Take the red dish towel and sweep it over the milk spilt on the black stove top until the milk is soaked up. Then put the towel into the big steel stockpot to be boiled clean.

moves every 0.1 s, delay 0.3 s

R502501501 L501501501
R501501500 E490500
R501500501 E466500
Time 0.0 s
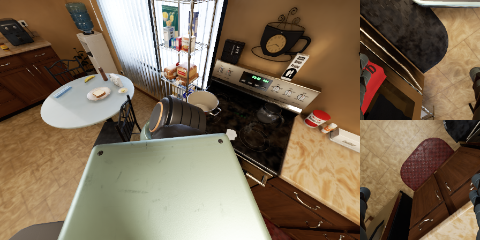C550 R657621191500600500489500599126t500425646i512574647m488574647e584589184 L504752310509599509401510492126t500575646i512426647m488426647e463624297 E584550

E432500
L501501502 E400500
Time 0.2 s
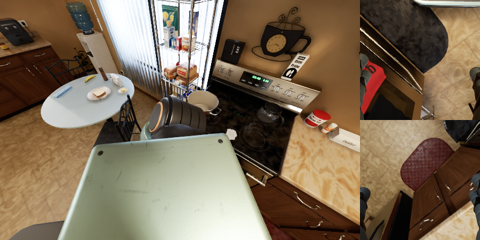C550 R657621191500600500489500599126t500425646i512574647m488574647e584589184 L504752309509599509401510492126t500575646i512426647m488426647e463624297 E584550

R502501503 E377500
E369500
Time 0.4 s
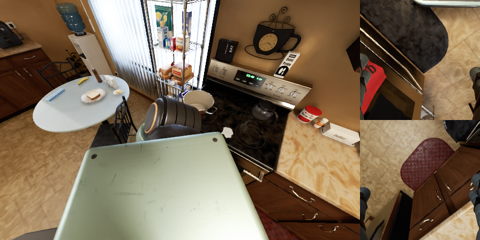C550 R660621202500600500481500598126t500425646i512574647m488574647e587589190 L499752310509599509402510485126t500575646i512426647m488426647e458624295 E580550

E377500
E402500
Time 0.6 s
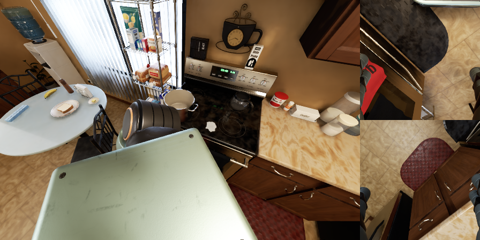C550 R662621227500600500467500594126t500425646i512574647m488574647e592589204 L487752309507599511405510470126t500575646i512426647m488426647e449624287 E571550

E438500
hold
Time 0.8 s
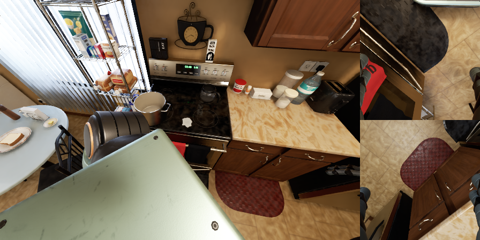C550 R654621284500600500436500577126t500425646i512574647m488574647e596588237 L461752300503599512421510439126t500575646i512426647m488426647e432624266 E551550

hold
hold
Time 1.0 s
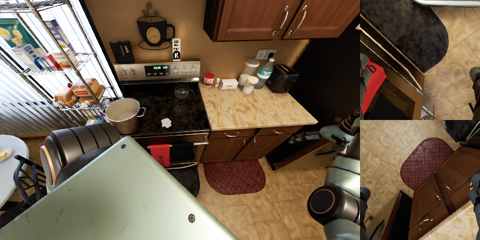C550 R639621315500600500421500562126t500425646i512574647m488574647e593588258 L447751290500599513436510424126t500575646i512426647m488426647e427624251 E538550

hold
hold
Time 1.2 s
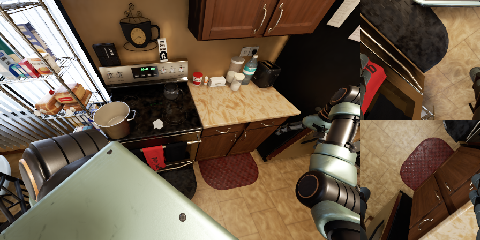C550 R634621323500600500418500557126t500425646i512574647m488574647e591588263 L444752287500599513440510420126t500575646i512426647m488426647e426624247 E535550

hold
L501492504500498500500t500497500i500503500m500503500
